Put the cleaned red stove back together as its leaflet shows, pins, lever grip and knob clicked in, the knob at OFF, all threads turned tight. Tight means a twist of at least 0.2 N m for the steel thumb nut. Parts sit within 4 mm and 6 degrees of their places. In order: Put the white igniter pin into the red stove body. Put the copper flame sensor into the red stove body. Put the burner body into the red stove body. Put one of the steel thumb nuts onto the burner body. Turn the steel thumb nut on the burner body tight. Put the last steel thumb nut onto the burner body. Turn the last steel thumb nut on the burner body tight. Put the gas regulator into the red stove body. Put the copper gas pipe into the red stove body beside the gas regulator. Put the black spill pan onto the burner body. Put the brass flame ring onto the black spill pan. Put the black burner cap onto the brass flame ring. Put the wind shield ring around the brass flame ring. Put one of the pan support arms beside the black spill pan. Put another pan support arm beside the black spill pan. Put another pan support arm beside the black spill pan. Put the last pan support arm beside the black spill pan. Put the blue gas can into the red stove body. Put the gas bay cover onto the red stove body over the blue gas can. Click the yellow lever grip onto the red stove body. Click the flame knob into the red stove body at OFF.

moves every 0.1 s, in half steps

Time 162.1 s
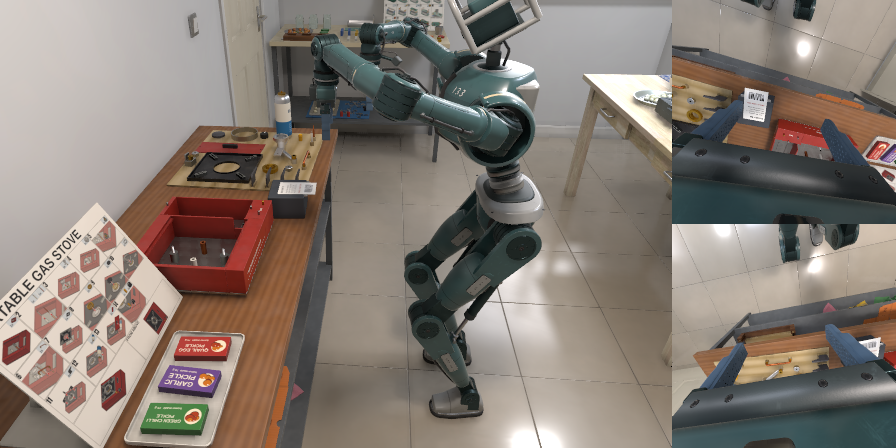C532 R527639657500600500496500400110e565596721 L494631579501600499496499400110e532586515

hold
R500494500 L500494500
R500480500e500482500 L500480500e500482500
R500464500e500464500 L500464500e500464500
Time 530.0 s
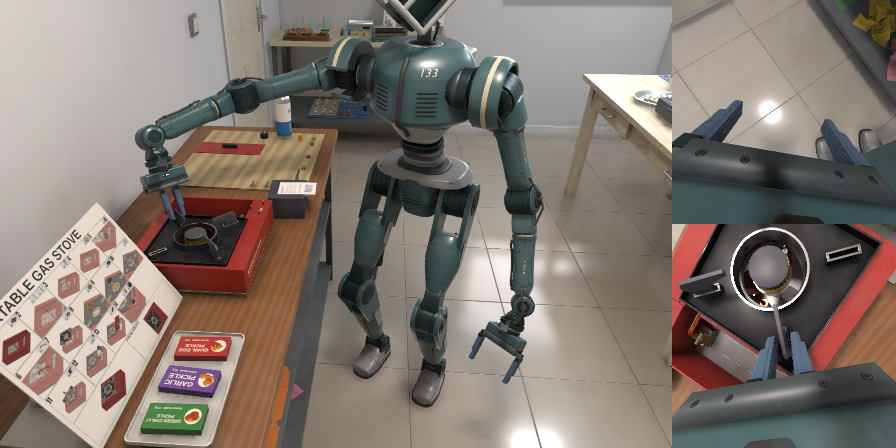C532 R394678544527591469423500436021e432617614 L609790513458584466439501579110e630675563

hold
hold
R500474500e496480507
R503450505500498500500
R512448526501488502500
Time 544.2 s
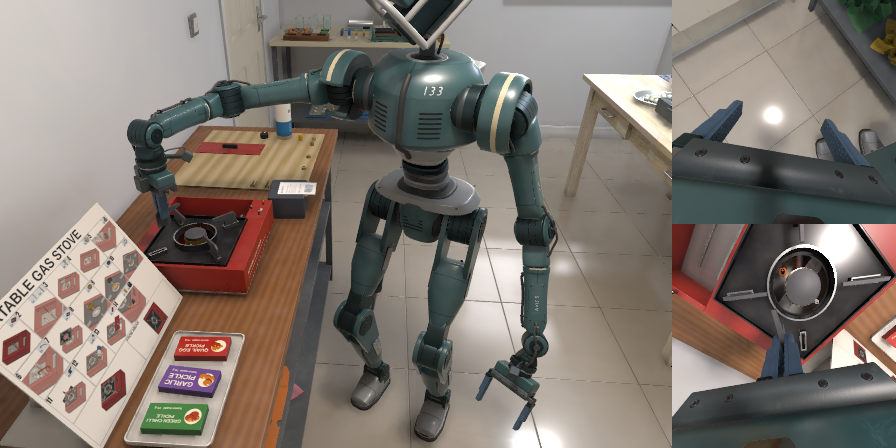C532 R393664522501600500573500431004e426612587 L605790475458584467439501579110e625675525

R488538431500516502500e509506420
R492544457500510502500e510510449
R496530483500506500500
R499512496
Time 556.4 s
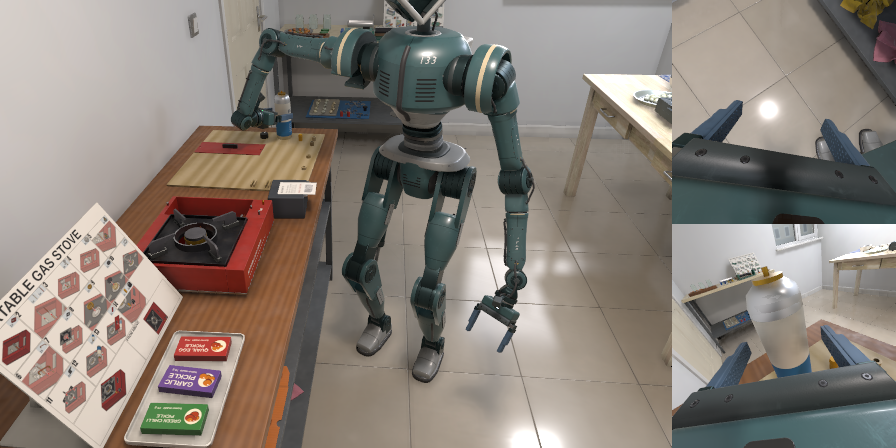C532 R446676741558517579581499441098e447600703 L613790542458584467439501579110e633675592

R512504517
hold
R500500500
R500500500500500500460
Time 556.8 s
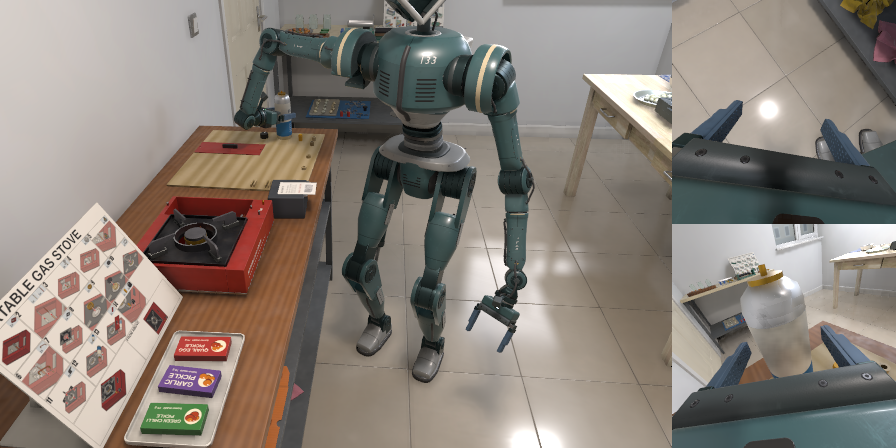C532 R447677744558517579581499441098e447599703 L613790542458584467439501579110e633675592

R500500500500500500460
R500500500500500500460
R500500500500500500460
R500500500500500500460
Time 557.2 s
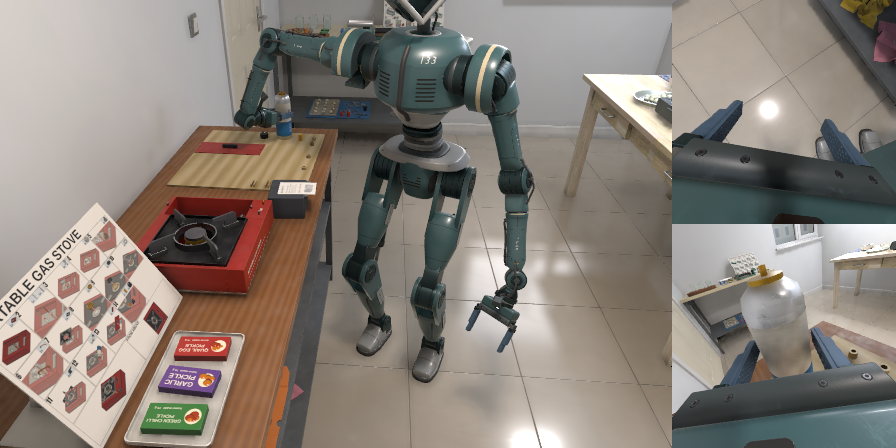C532 R447677744558517579581499441069e447599703 L613790542458584467439501579110e633675592

R500500500500500500460
R500500500500500500460
R500500500500500500490
R500500500500500500490
R500500500500500500490
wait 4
R494482474498502508500
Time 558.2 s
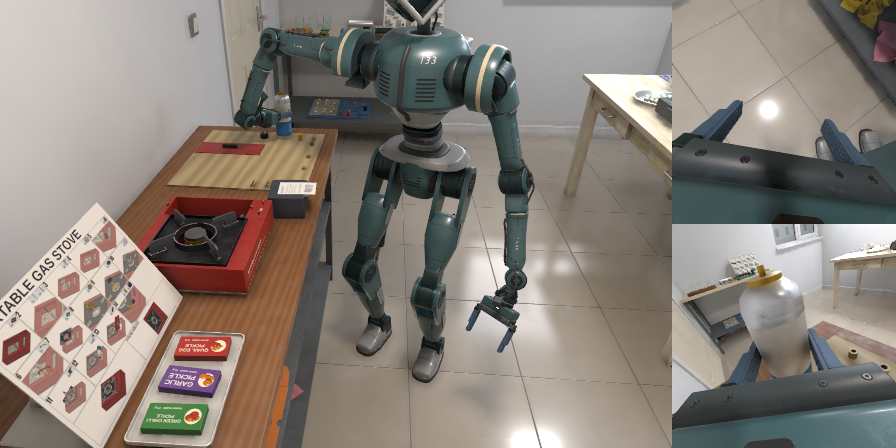C532 R447677744558517579581499441061e447599703 L613790542458584467439501579110e633675592

R489466444494506515500
R485466416491512520500
R482480399490514522500
R478492388489514526500
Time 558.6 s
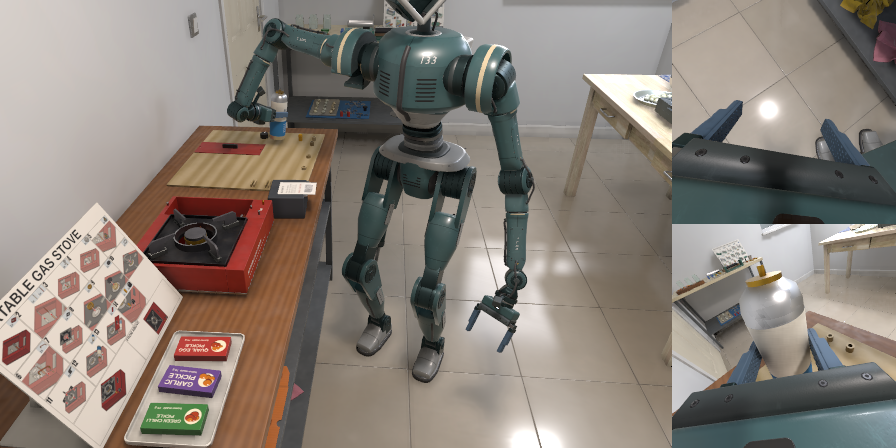C532 R444672728560530574576506435061e450593706 L613790542458584467439501579110e633675592

R479496386488516526500e503506505
R479496386488516526500e500514502
R477496385488516526500
R477496385489514528500
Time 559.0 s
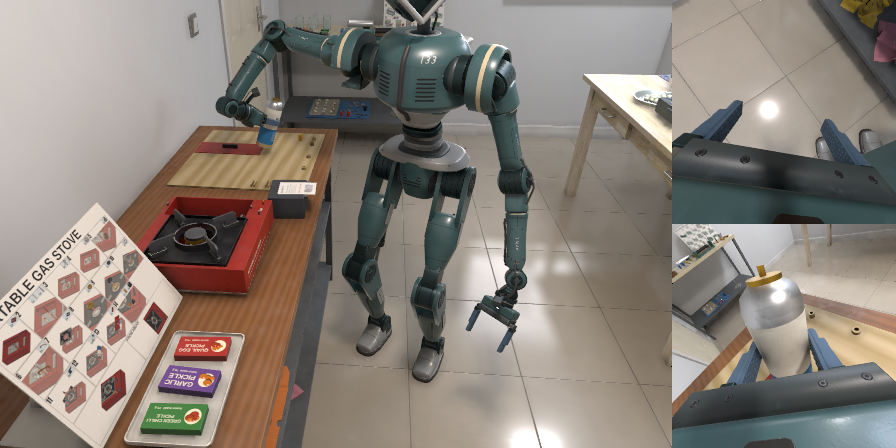C532 R439671704560548564566514427061e450595706 L613790542458584466439501579110e633675592

R477496385489514528500
R477498385487516528500
R476498389487516528500
R475498393488514532500
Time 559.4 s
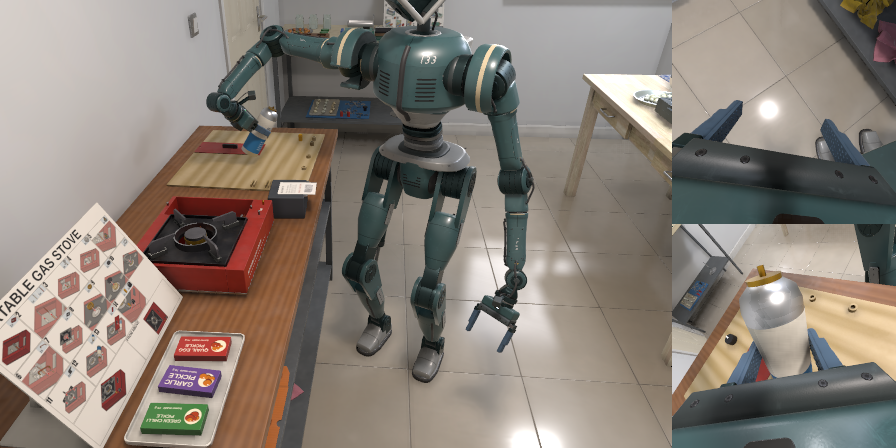C532 R434670680555565553554520418061e447599702 L613790542458584467439501579110e633675592

R476496397488512534500
R476496397488512534500
R474496395486512532500
R471496390484514531500
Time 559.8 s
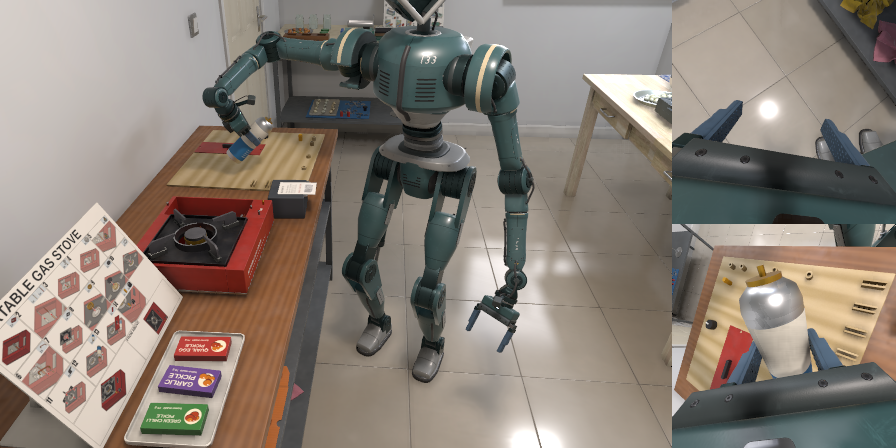C532 R429670658541581542541524412061e443602697 L613790542458584467439501579110e633675592

R472494386483514529500
R473494384484514525500
R472492386486514523500
R474492387487514519500
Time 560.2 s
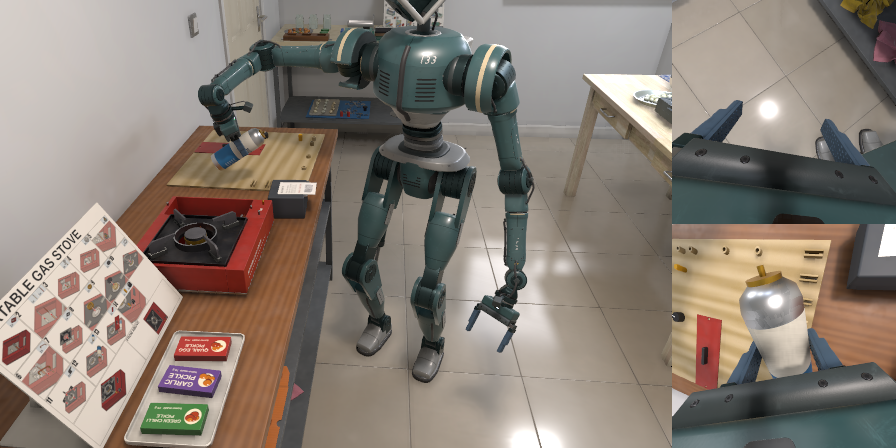C532 R423669634528592528527521406061e439608687 L613790542458584467439501579110e633675592

R474492387489514518500e478518429
R474492387489514520500
R472492386488514522500
R472500388488514524500
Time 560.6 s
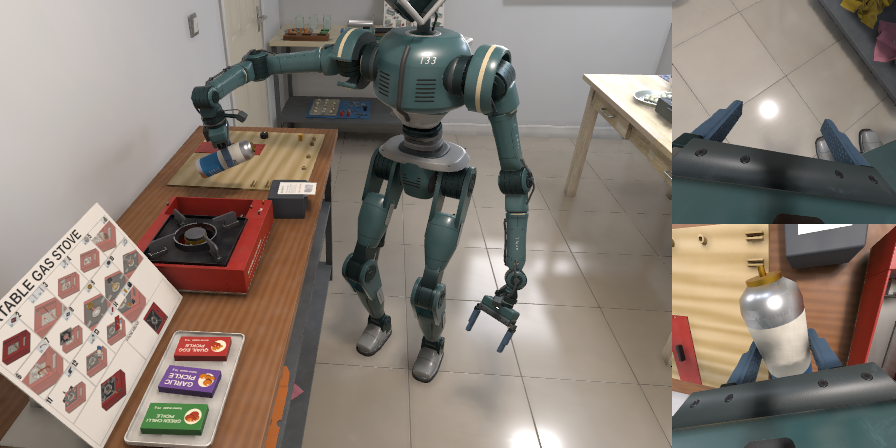C532 R419667613519596519516516403061e435612671 L613790542458585467439501579110e633675592

R472508388488514526500
R470512388487514528500
R470514388487514528500
R470516388487514528500e508506417
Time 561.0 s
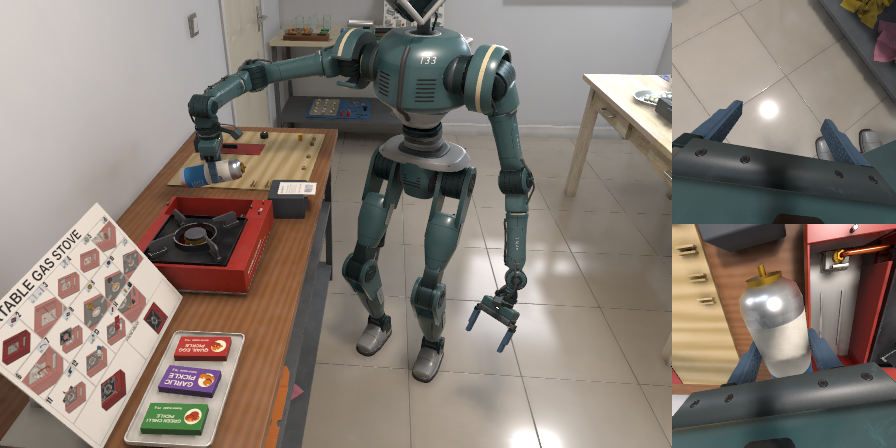C532 R413669589503599510503510401061e434615653 L613790542458585467439501579110e633675592

R473520392487514528500
R475524409490512524500
R481528434493508519500
R488518464495504511500
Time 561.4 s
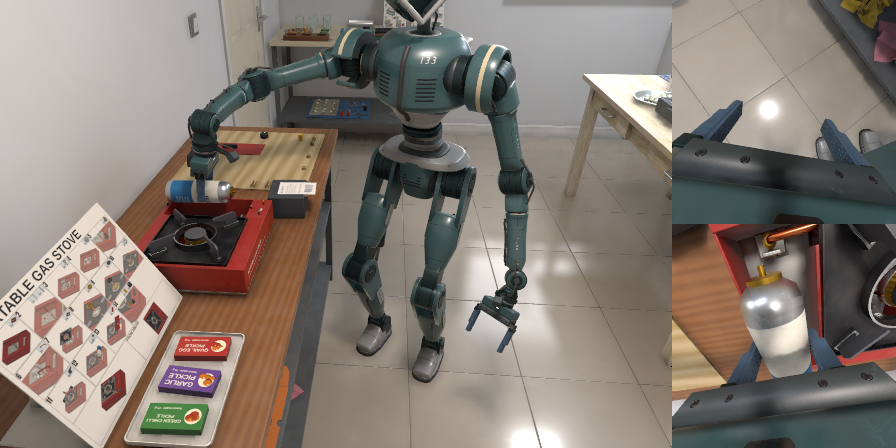C532 R407675567485599502492501400061e437617638 L613790542458584467439501579110e633675592

R497506489
hold
hold
hold
hold
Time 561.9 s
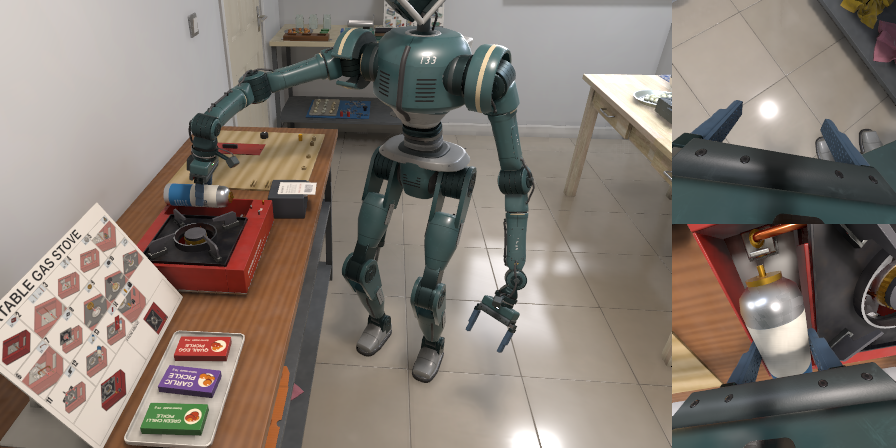C532 R407676565483599501491500400061e438618637 L613790542458584467439501579110e633675592

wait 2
R502506507
R506514510500500500500
R504518509
R501516502
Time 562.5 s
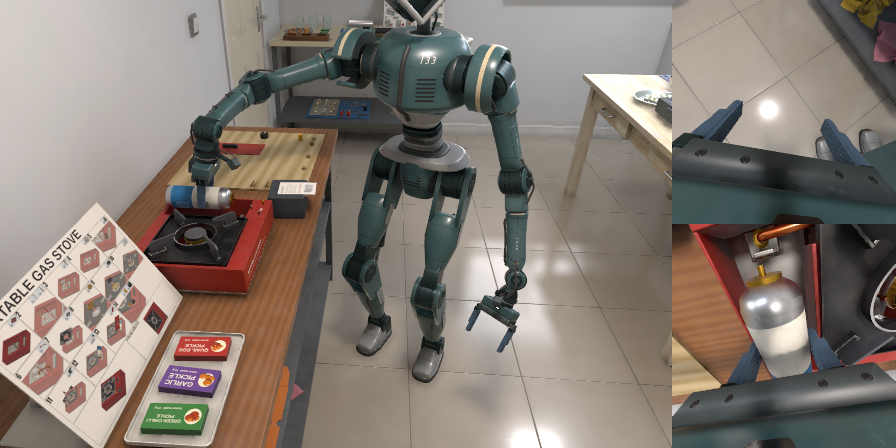C532 R407678567483599501491500400061e438619638 L613790542458584467439501579110e633675592

R502518500
R502522499
R500524500500500500500
R500524500
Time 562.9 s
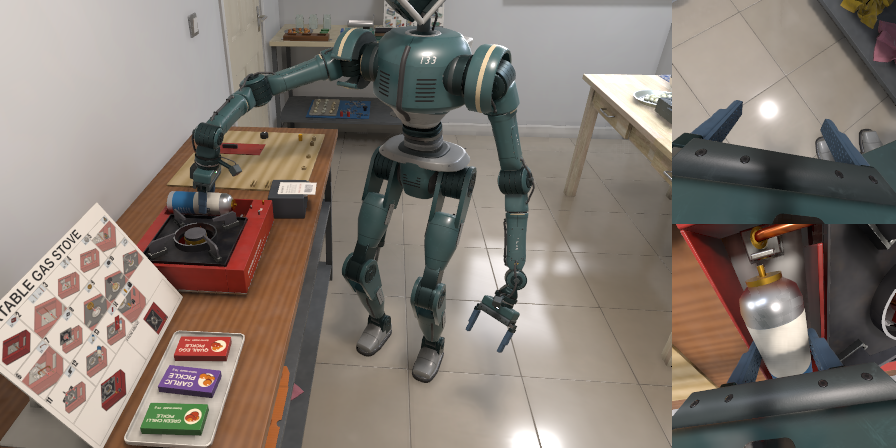C532 R407683567484599501492500400061e438621638 L613790542458584467439501579110e633675592

R500524502
R500524500
R500524500
R500524500
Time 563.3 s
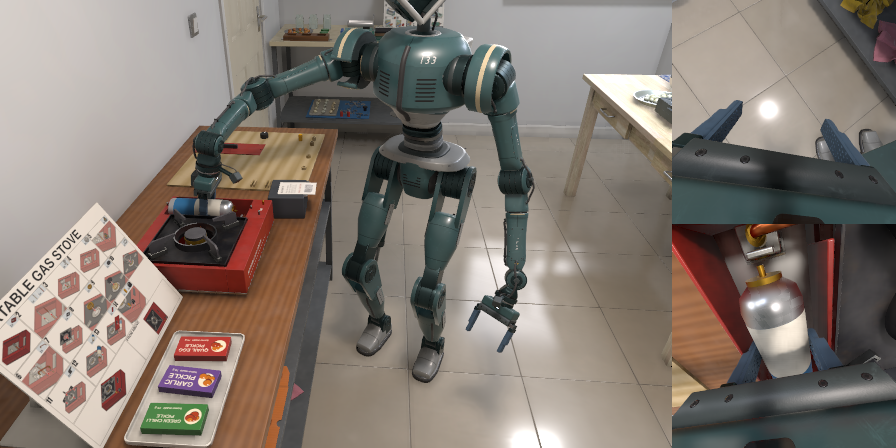C532 R407689567484599501491500400061e439623637 L613790542458584467439501579110e633675592

R500524500
R500524500
R500524500
R500522500
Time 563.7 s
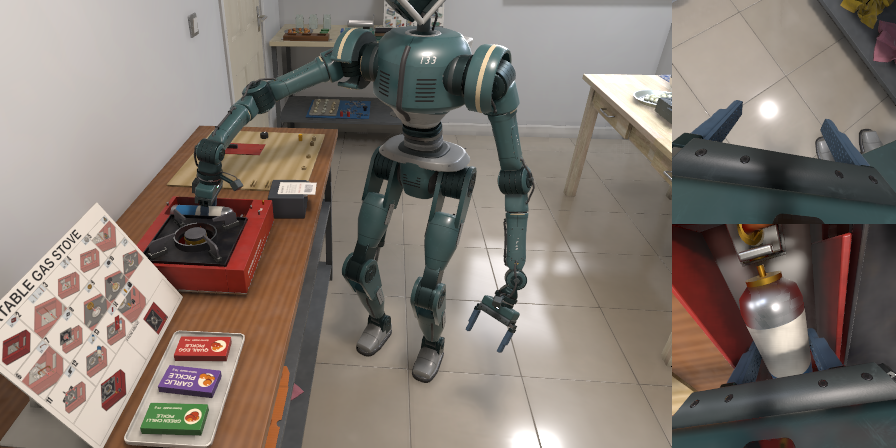C532 R407695567484599501491500400061e440626636 L613790542458584467439501579110e633675592

R500512500
hold
hold
R500504500
R500504500500500500510
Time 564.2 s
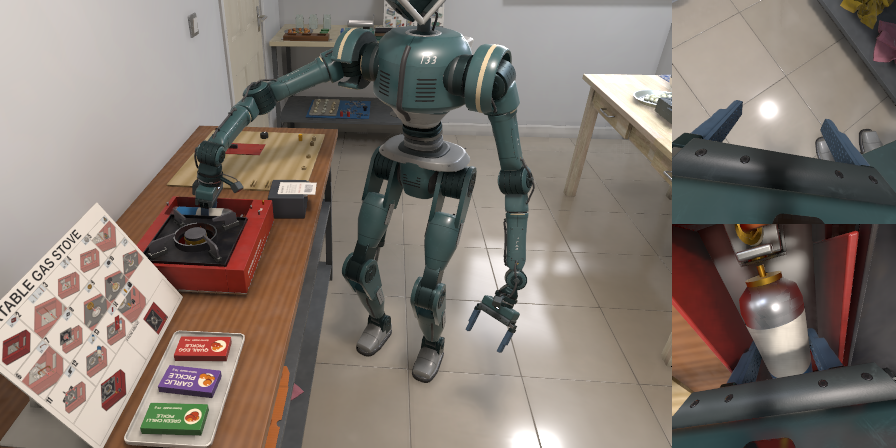C532 R407695567484599501491500400061e440626636 L613790542458584466439501579110e633675592

R500504500500500500506
hold
hold
hold
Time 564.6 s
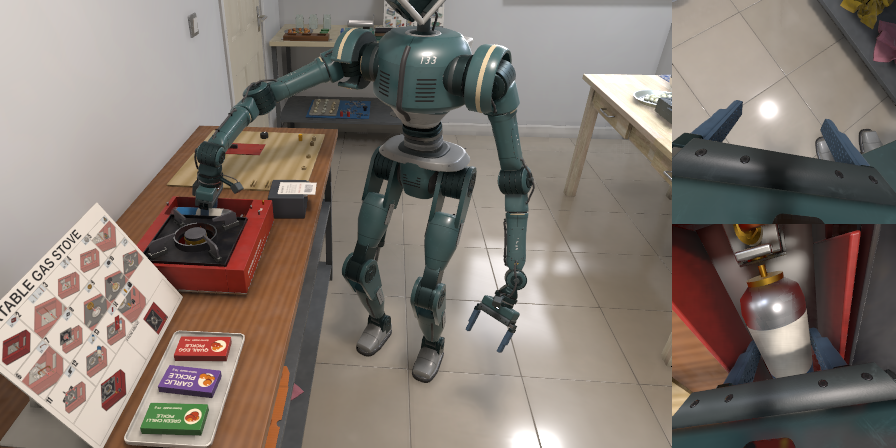C532 R407696567484599501491500400067e440626636 L613790542458584467439501579110e633675592

hold
R500468500e492480506
R500436500e487466511
R500418500
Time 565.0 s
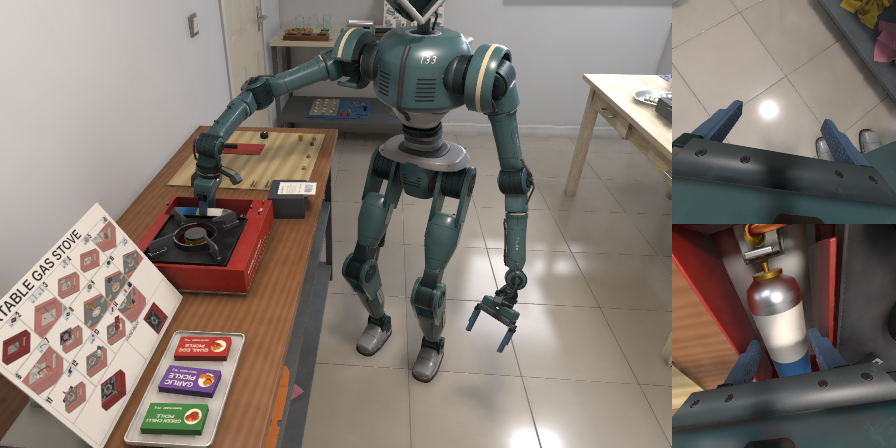C532 R407687567484599501491500400067e439623637 L613790542458584466439501579110e633675592

R501426506500498500500
R498448533500490498500
R495474565503482497500
R492490591503474497500
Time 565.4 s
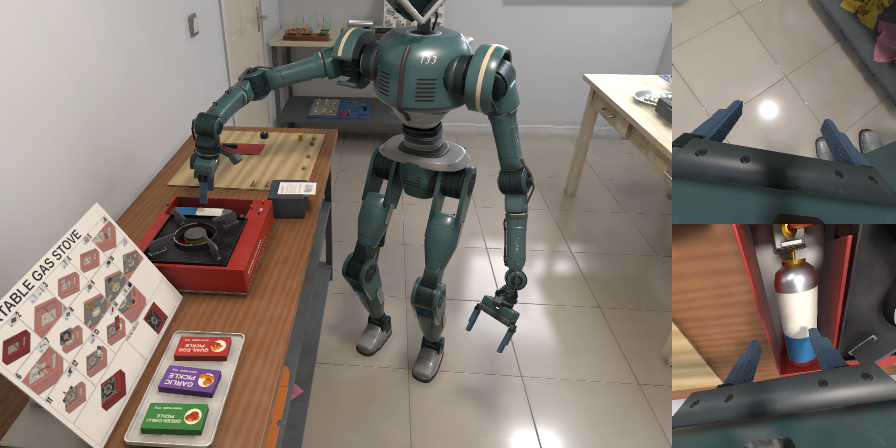C532 R407678576485599501501501400067e436618646 L613790542458584466439501579110e632675592

R491498605503468497509
R489502611503466497500
R491504611503466497500
R491508611503466497500
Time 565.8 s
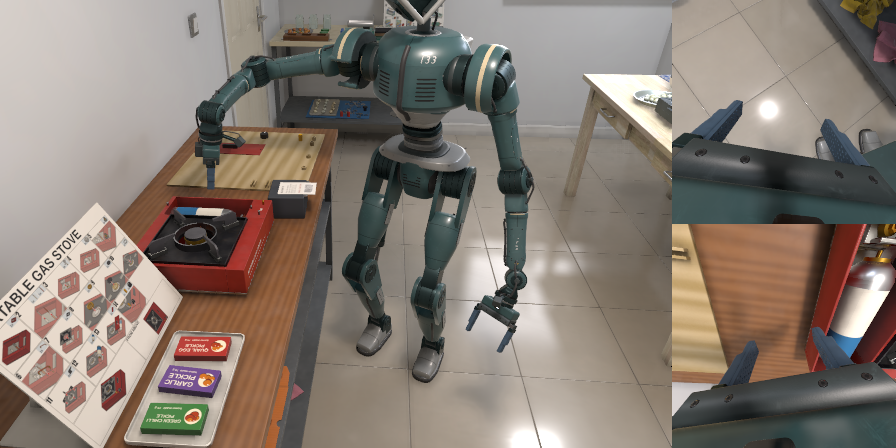C532 R404678599486599498525502403076e435615668 L613790542458584467439501579110e632675592

R491510611503466497500
R491512611503466495500
R492512609503466495500
R489512611503466497500
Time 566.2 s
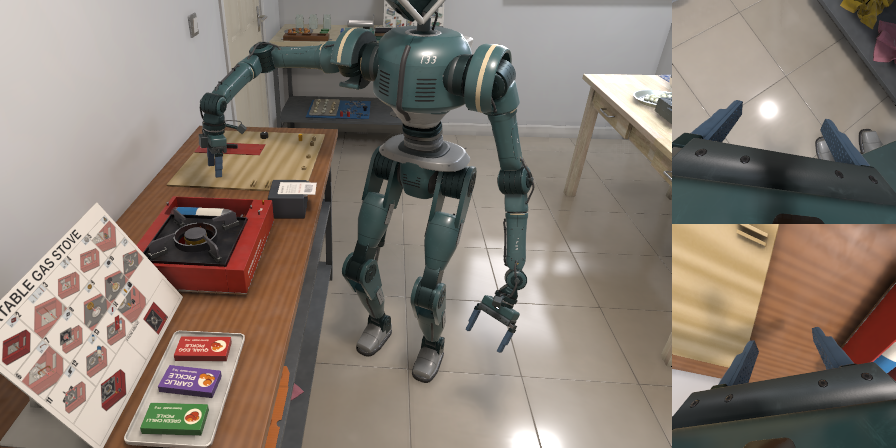C532 R402681622490599497549502413076e439608688 L613790542458584467439501579110e632675592

R489510611503466497500
R491510611505466497500
R491510611505466497500
R491512611503466497500e533466549
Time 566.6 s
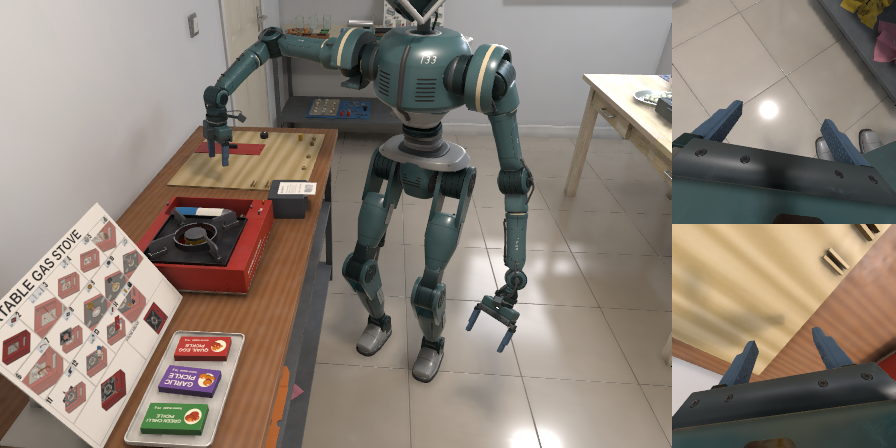C532 R400683646492600497569503427076e446599701 L613790542458584467439501579110e632675592

R491512611503466497500e534474545
R491510611503466497500
R489510611503466497500
R491512611503466497500
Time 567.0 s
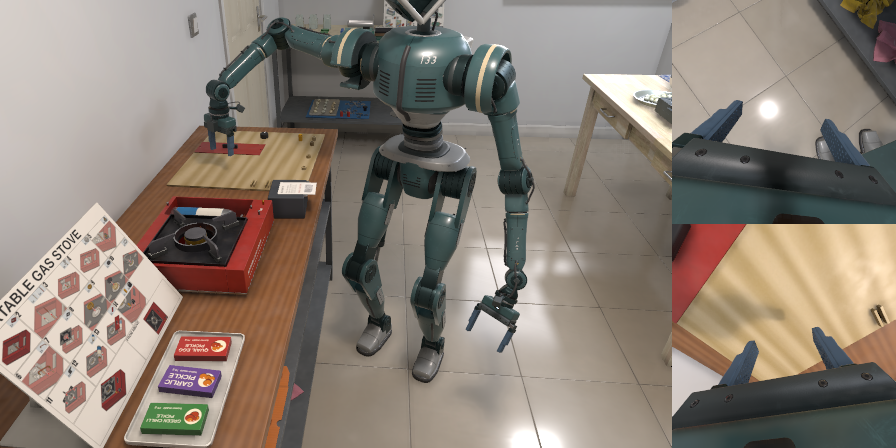C532 R398685669495600497584503446076e453594709 L613790542458584467439501579110e633675592

R491512611503466497500
R491510611503466497500
R491510611505464497500
R489512611505464497500
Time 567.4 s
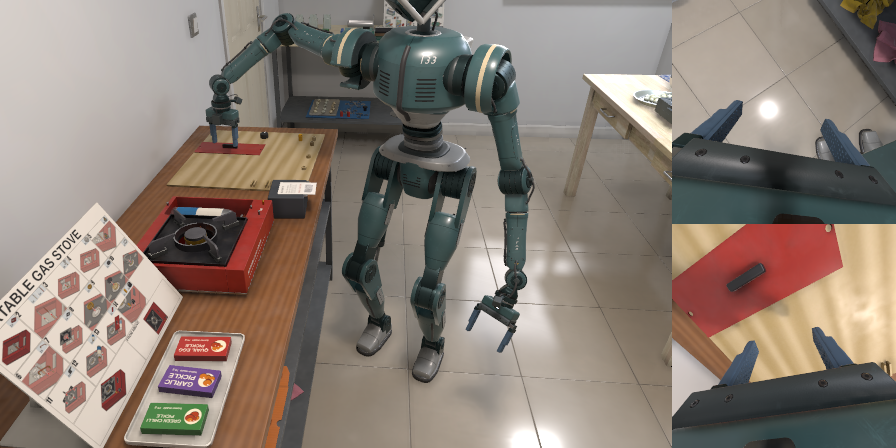C532 R396688692498600499595502469076e457591713 L613790542458584467439501579110e633675592

R490512609503466497500
R493510597503470497500
R495508579502474499500
R497504547
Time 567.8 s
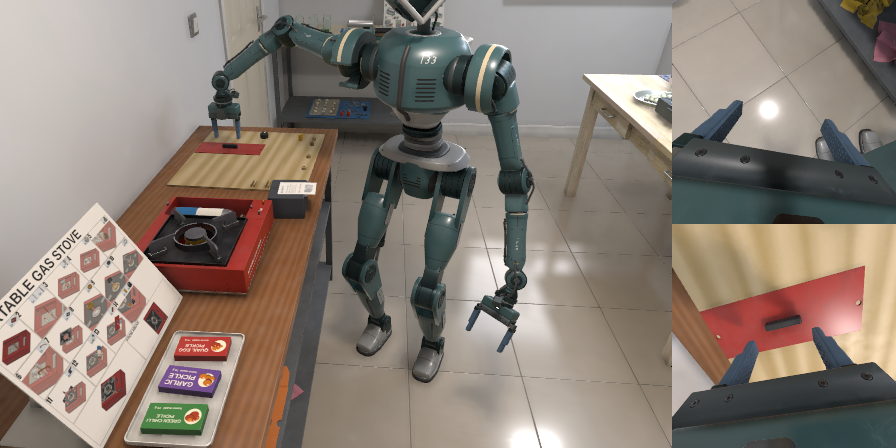C532 R394690711500600500599500488076e458593714 L613790542458584467439501579110e633675592

hold
hold
hold
hold
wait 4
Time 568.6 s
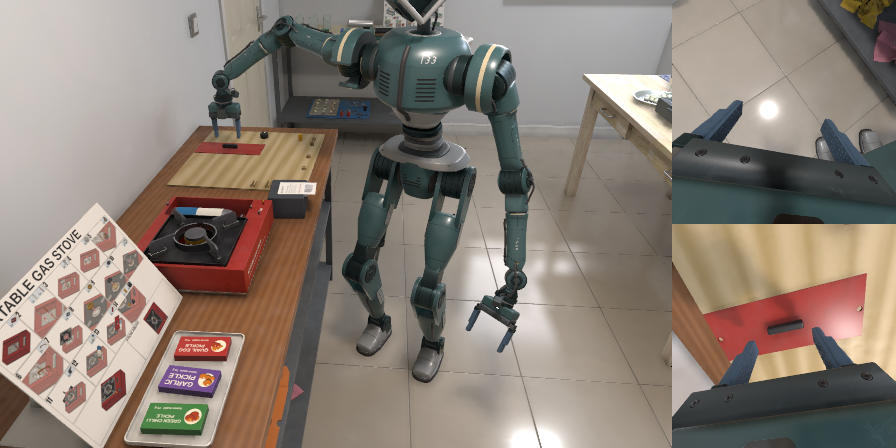C532 R394690712500600500599500488076e458593714 L613790542458584467439501579110e633675592

hold
R501528502500498498500
R505554505
R501558502
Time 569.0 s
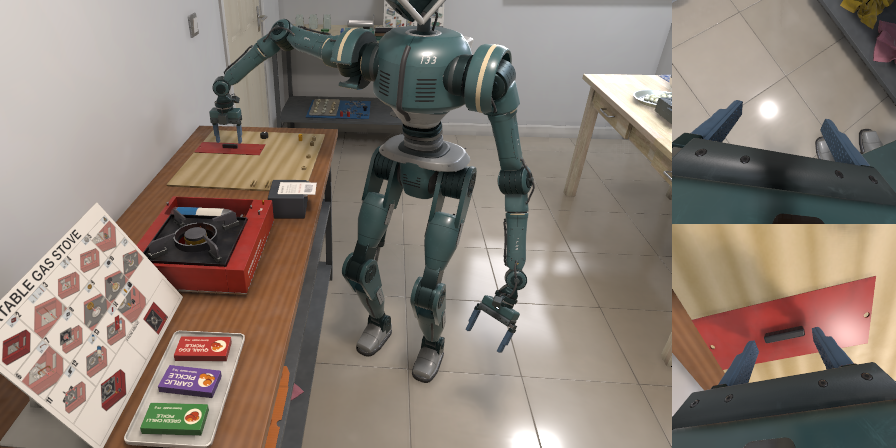C532 R395697712501600500599499489076e455596713 L613790542458584467439501579110e633675592

R500542502
R500522500
hold
hold
R500500500500500500460
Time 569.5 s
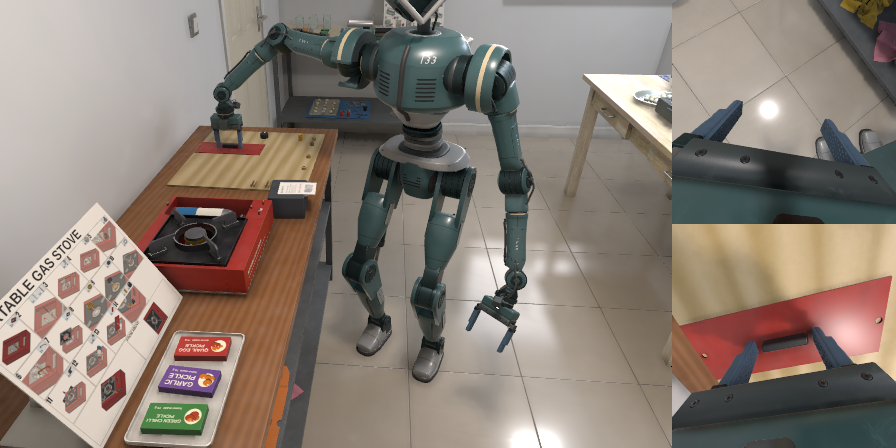C532 R395701712500600500599500489076e453598710 L613790542458584467439501579110e633675592

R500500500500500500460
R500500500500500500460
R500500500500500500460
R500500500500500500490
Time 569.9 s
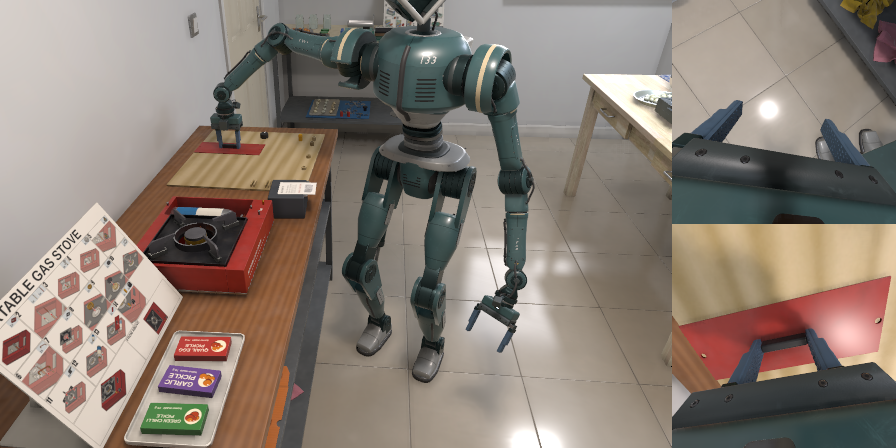C532 R395701712500600500599500489060e453598710 L613790542458584467439501579110e633675592

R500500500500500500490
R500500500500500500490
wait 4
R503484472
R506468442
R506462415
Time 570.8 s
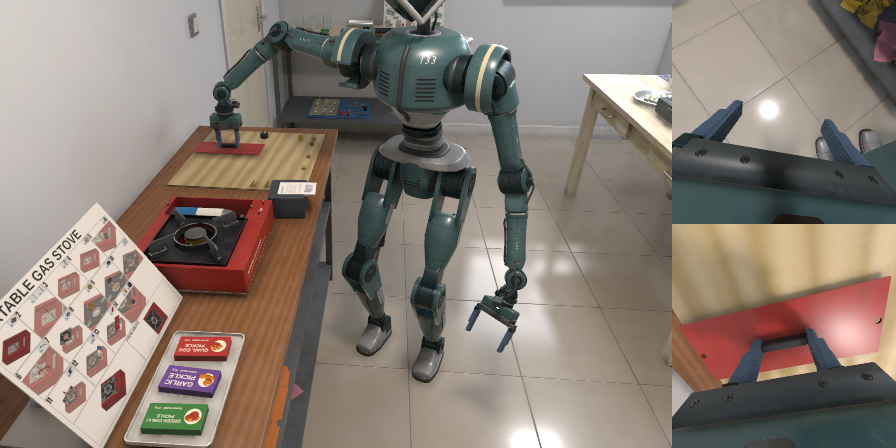C532 R395698707500600500599500489060e454596711 L613790542458584467439501579110e633675592

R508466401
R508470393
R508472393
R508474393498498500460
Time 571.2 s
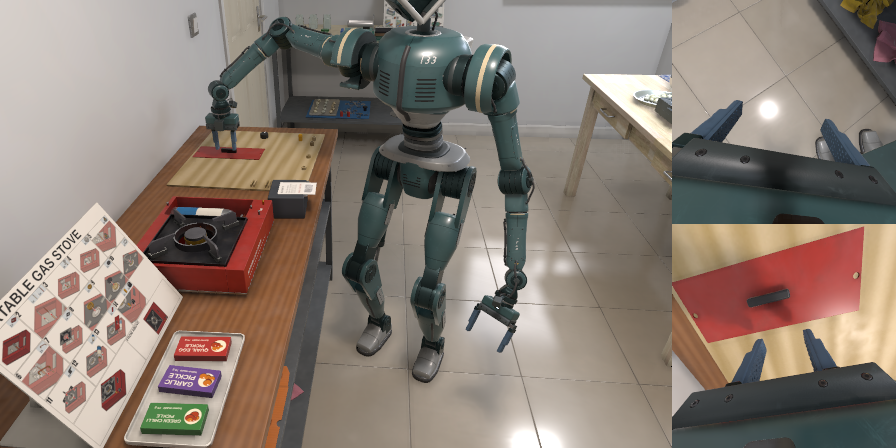C532 R397691685500600500599500489049e454594711 L613790542458584467439501579110e633675592

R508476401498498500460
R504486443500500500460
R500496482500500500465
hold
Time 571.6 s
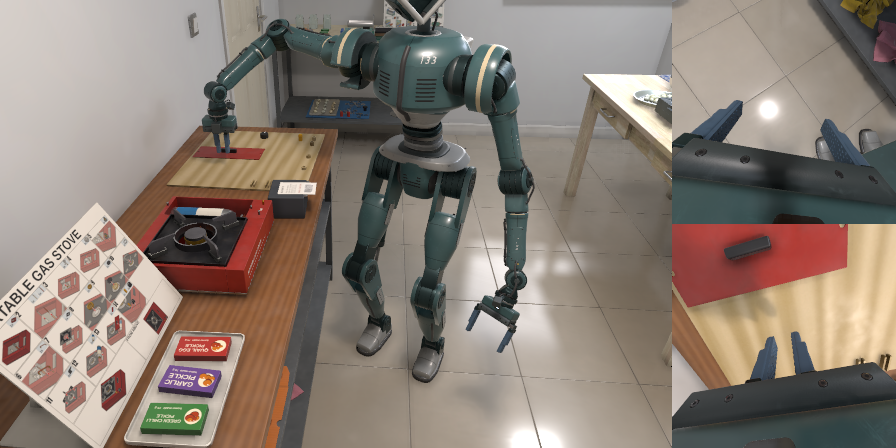C532 R398688672500600500599500490021e452595709 L613790542458584467439501579110e633675592

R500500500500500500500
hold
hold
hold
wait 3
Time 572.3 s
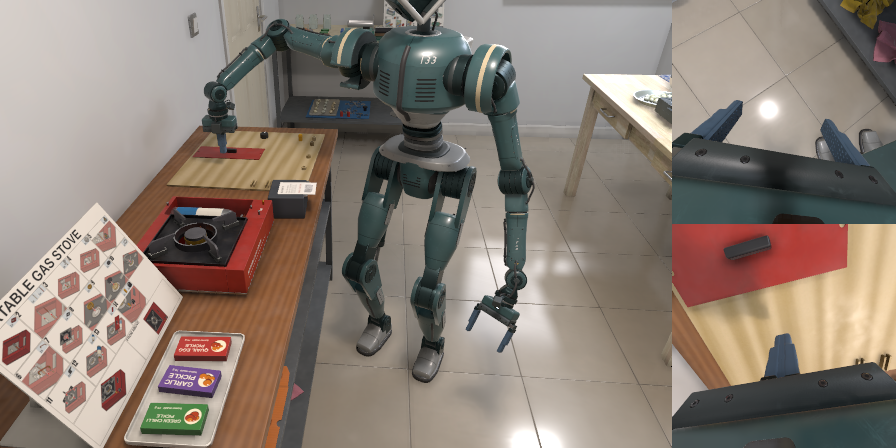C532 R398688672500600500599500490000e452595709 L613790542458584467439501579110e633675592

R500500500500500500540
R500500500500500500540
R500500500500500500540
R500500500500500500540
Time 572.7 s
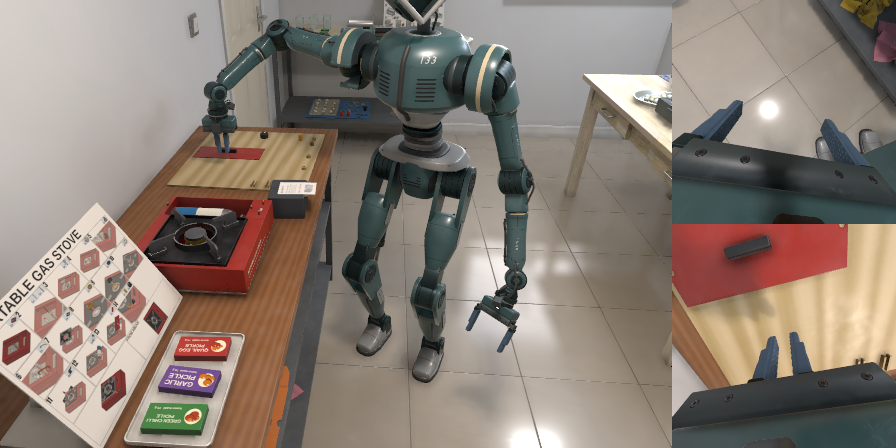C532 R398688672500600500599500490022e452595709 L613790542458584467439501579110e633675592

R500500500500500500540
R500500500500500500539
hold
hold
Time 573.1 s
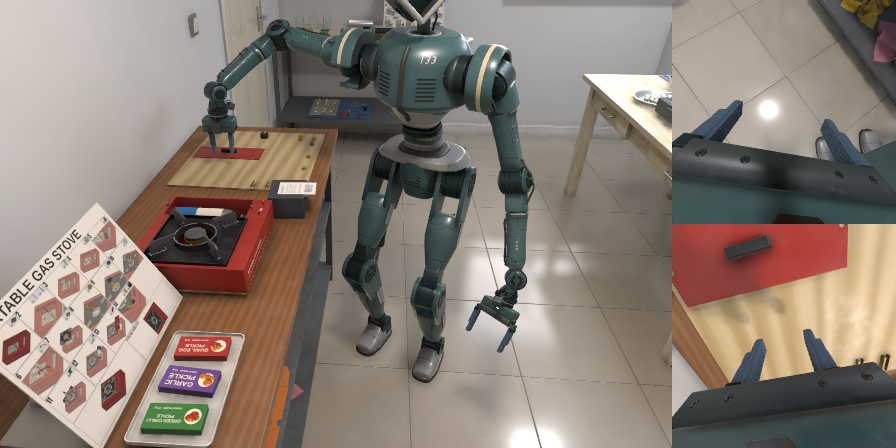C532 R398688672500600500599500490054e452595709 L613790542458584467439501579110e633675592

hold
hold
hold
hold
R498496524500500500506
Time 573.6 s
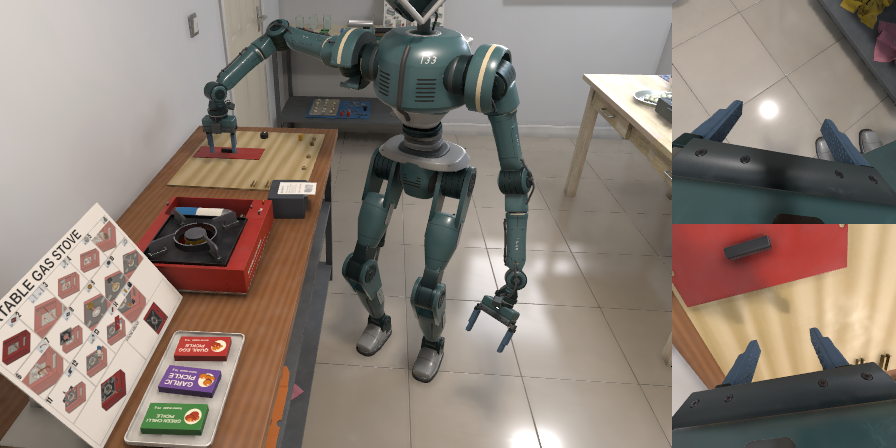C532 R398688672500600500599500490070e452595709 L613790542458584467439501579110e633675592

R496494549
R495500571
R495508581
R496510585
